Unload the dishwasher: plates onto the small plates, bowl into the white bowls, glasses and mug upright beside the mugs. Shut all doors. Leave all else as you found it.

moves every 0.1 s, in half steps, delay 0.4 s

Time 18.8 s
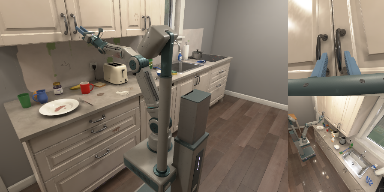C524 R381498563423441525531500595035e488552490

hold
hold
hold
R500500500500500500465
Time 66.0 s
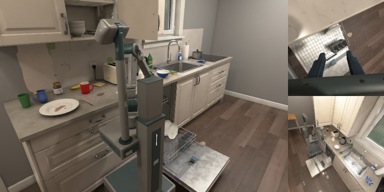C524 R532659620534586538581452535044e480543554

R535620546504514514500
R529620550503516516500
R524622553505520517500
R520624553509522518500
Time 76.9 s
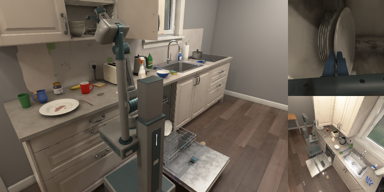C524 R398504631465543583484410540004e460535528

hold
R500498500
hold
R501502496
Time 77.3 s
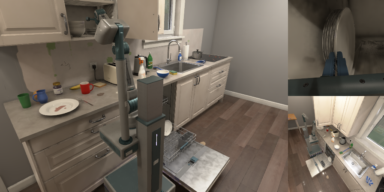C524 R398507631465545582485411543004e460535529

R510502478
R518498460
R517484464
R505474487
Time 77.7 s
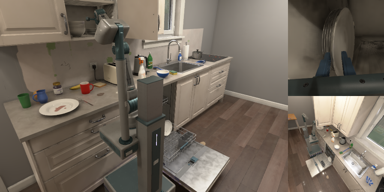C524 R398506631465545582485411542022e460535529

R493480514
R489492526
R490500528
R491502526
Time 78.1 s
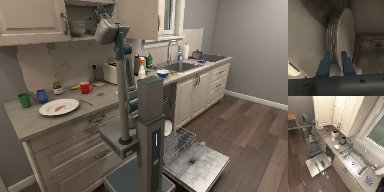C524 R401504625465545582485411542022e463534524

R490502522
R492504518
R495502513
R500500500
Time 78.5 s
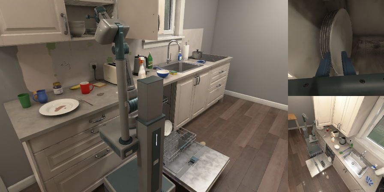C524 R398503630465545582485411542022e458536530

R512496470
R526490437
R540486410
R542488403
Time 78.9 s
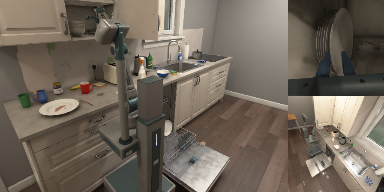C524 R397504633465545582485411542023e457536533

R537490411
R529492430
R516498461
R506500487
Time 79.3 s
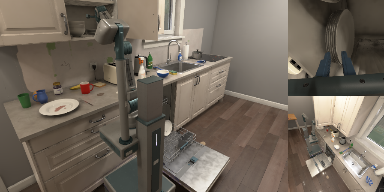C524 R404501617465544582485410542022e468533519

hold
hold
R521516495493510502522
R546536490487520506500
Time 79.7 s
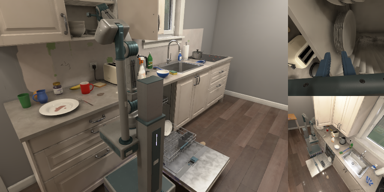C524 R408500607465544582485410542022e475533512

R571558485480530508500
R589574482476538509500
R599590484471544509500
R603600483469546510500
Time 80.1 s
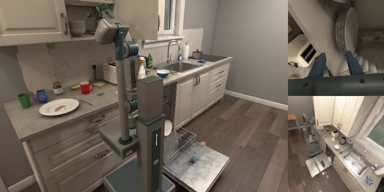C524 R411503607468547582488412545044e475533512

R603608485465546509500
R598612487464544506500
R592614492462542506500
R591614496459538507500
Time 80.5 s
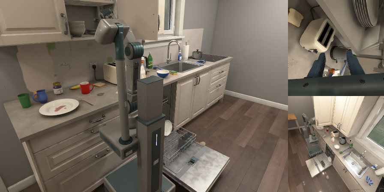C524 R429519604487559579508421561044e483534504

R588614497461536508500
R585616500466534507500
R580616500473534505500
R579616504481532506500
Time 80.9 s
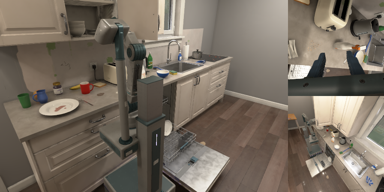C524 R449542602505578563533439572044e487535498

R578616508488530504500
R578614508492530504500
R578614508497528503500
R578614508500524500500
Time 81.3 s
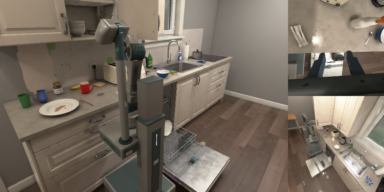C524 R466566602514590541554458573044e487535498

R578612508503522499500
R575612509504520499500
R577612510507518498500
R578612508507516498500
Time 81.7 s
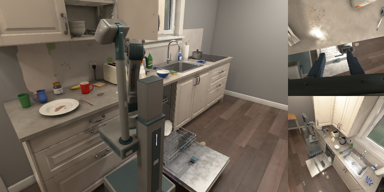C524 R483590604519592534569463562044e486535498

R577612510506514496500
R576612512506512496500
R573614515506512496500
R573614517505512498500
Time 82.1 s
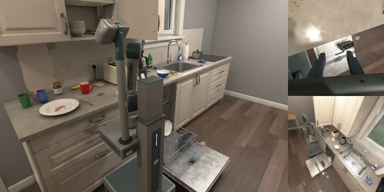C524 R501617607525591534577460550044e482534504

R571614521503512497500
R570616524503512499500
R566616529502510501500
R563618531503512503500
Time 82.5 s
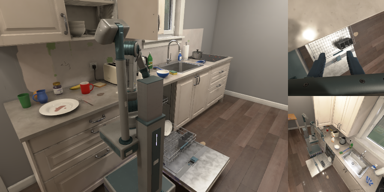C524 R516641610530589534581457541044e476534525

R556622534502512505500
R549622541501512509500
R543624547500512513500
R537624551501512515500
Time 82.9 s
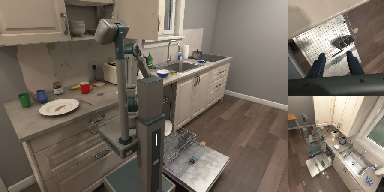C524 R528662614532589533583457535044e476539547

R529624557502510518500
R525622562504510520500
R520620564505514521500
R514620569510516520500
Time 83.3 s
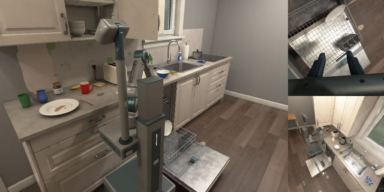C524 R539688622528591530589463526044e492555571

R511620572517520519500
R512620574523526514500
R510620574530534512500
R506618574535538508500
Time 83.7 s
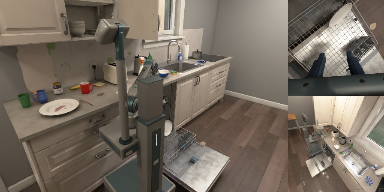C524 R544717636517594531596477515044e515582585

R507618570539542505500
R505618570539542503500
R503612565537540502500e495654507
R503602558533536503500
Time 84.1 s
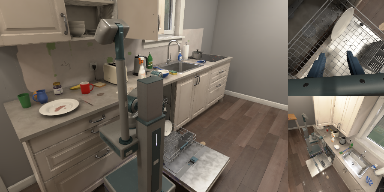C524 R547741650517588544598486489044e525609591

R500582549525530500500
R499560538517522500500
R496532524511512500500
R499510510
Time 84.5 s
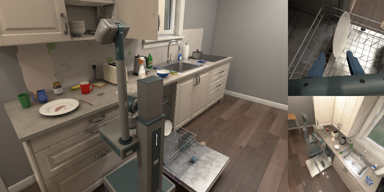C524 R548762662528577557592494462044e524633593

hold
R499498502500500500500
hold
hold
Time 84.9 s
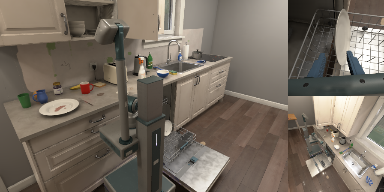C524 R548773667536571560586499449044e519653593

R509516516
R517532531
R518542534
R519536530
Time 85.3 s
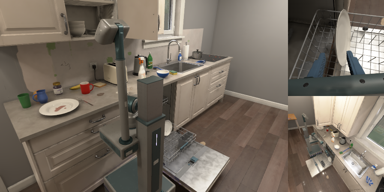C524 R548773668536571560586499449044e519653593

R519532526500502500500
R515528524
R505516517502500501500
hold
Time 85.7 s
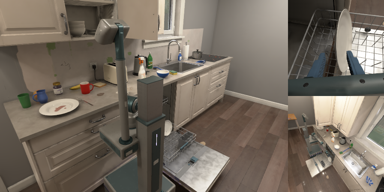C524 R551779673536571560586499449044e515663592

hold
R499500502
hold
R500500500500500500460
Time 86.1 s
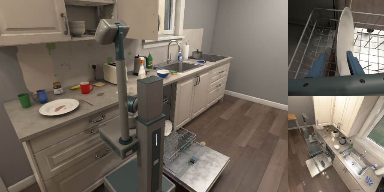C524 R554784677536571561586500449044e508678587

R501500498500500500460
R500500500500500500473
hold
hold
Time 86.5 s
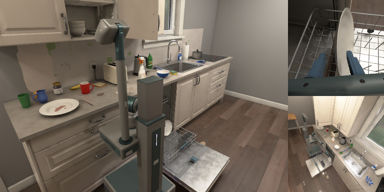C524 R553784677536571561586500449042e507678587

hold
R503488499
R499468502
R495438507
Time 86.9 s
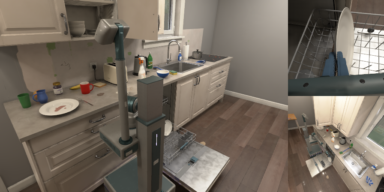C524 R553784677535571561586501449005e508678587

R490416509
R493406502
R500398487
R511394470
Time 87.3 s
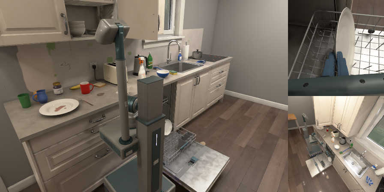C524 R553779678535571561586501449004e511668591

R516394461e549374492
R516406459e546392484
R514420465
R509448475
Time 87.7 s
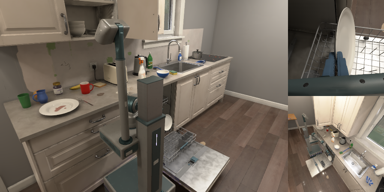C524 R552761677536571560586500449004e516649596

R503474491
hold
hold
hold
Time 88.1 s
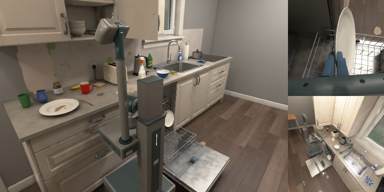C524 R555743668536571560586500449004e525623593

R497468478494490492500
R490436454488480487500
R487402434484472484500
R483390420481468481500e496366463
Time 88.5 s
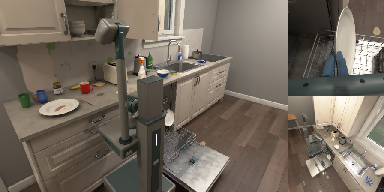C524 R555742668536571560586500449004e525622593

R482380413479468482500e482358455
R478378412476470485500e461356453
R475376413472476488500e443358451
R473376414469480491500
